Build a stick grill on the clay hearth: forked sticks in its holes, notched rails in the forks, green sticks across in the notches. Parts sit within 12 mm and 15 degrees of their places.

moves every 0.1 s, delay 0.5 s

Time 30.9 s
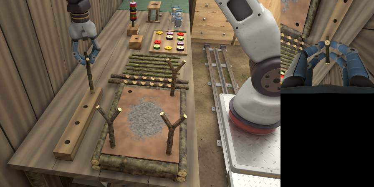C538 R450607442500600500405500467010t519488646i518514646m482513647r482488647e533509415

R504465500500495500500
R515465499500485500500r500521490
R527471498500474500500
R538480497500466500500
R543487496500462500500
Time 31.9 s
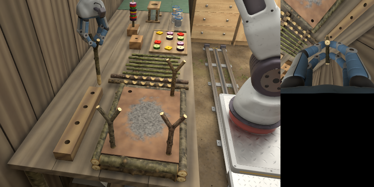C538 R464587441499600500430499429006t519490646i518512646m482512646r482489646e550497411

R522507498500488500500
R511506499500495499500t500516492i500476488
hold
hold
R500500500
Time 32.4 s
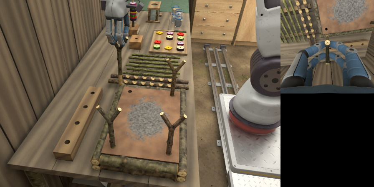C538 R484587439499600500480500402006t519490646i518512646m482512646r482489646e567490407

hold
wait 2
R506505499
R511510499
R510514499
R504515500
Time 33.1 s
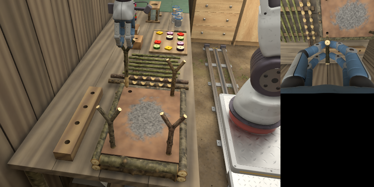C538 R487589439500600500484500401006t519490646i518512646m482512646r482489646e568489406

R501516500
R500518500
R499522500
R499525500t500517492r500520491
R499522500
R499516500
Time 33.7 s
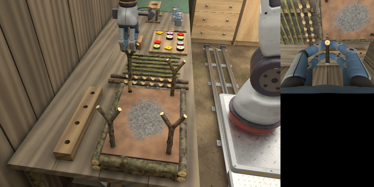C538 R491595438500600500484500401006t519490646i518512646m482512646r482489646e568489407

R500507500
R500502500
hold
hold
Rt500513494i500481491m500484493r500515493
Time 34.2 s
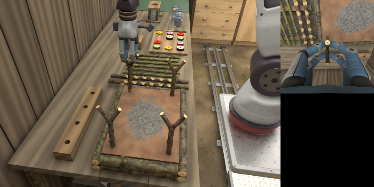C538 R490605438500600500484500401006t519490646i518512646m482512646r482489646e563491409

R500500500t500504498i500493498m500495498r500505498
Rt500499500i500501500m500501500r500499500
hold
R500500500
Rt500499500i500501500m500501500r500499500
Rt500497500i500502500m500503500r500497500
R500498500t500492500i500507500m500507500r500493500
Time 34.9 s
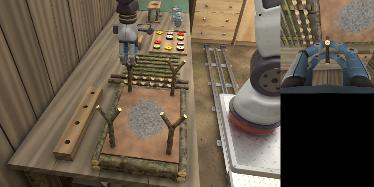C538 R490606438500600500484500401008t519489646i518513647m482512646r482488646e563491409

R500490500t500490500i500509500m500510500r500490500
R500481501t500489500i500511500m500511500r500489500
R502473503i500507500m500507500
R504472507
R511481519
R518495531
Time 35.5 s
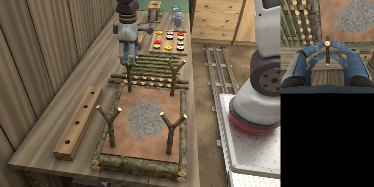C538 R490605438500600500484500401024t519480647i518520647m482520646r482481646e564491408

R523514539
R523530540
R519546534
R515555525
R510561516
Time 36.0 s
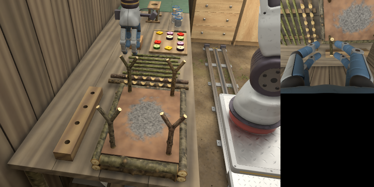C538 R494595446500600500484500401038t519473647i518527647m482527646r482473646e570489408

R507562510
R504558506
R502552503
R501540501
R500528500
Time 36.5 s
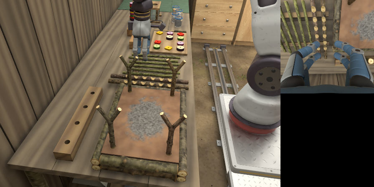C538 R503618461500600500484500401038t519473647i518527647m482527646r482473646e562494420

R500513500
hold
hold
hold
R500500500
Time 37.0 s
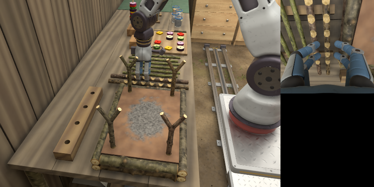C538 R504642463500600500484500401038t519473647i518527647m482527646r482473646e550503430

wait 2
R500507500t500503500i500496500m500497500r500503500
R500513500t500505500i500495500m500495500r500504500
R501519500t500505500i500495500r500504500
R501518500t500505500i500495500m500495500r500504500
R500513500t500505500i500495500m500496500r500504500
Rt500505500i500495500m500496500r500504500
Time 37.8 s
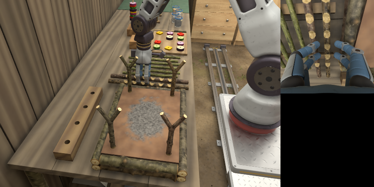C538 R504643463500600500484500401036t519474647i518526647m482526646r482474646e549504430

Rt500505500i500495500m500496500r500503501
Rt500501500i500495500m500496500r500503501
Rt500499500i500499500m500495500r500504500
Rt500501500i500498500m500499500r500501500
Rt500509497i500490496m500492497r500509497
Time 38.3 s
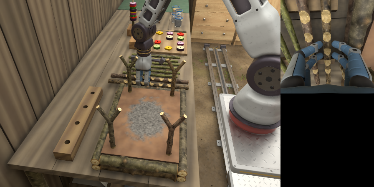C538 R504650463500600501484501401020t519482647i518519647m482519646r482481646e545507433

Rt500515494i500481492m500484493r500518493
Rt500518492i500476488m500477489r500523489
R500498500i500476489m500478490
R500489500t500516493
R500477500r500521490
R500460499
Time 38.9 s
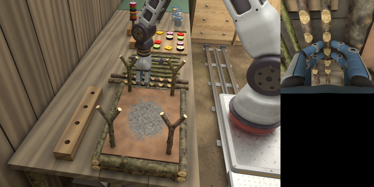C538 R504650463500600500484500401015t519485646i518516647m482516646r482484646e545507433

R499447499
R498437497
R497434495
R497432490
R495433487499503500500
R493435482499512500500
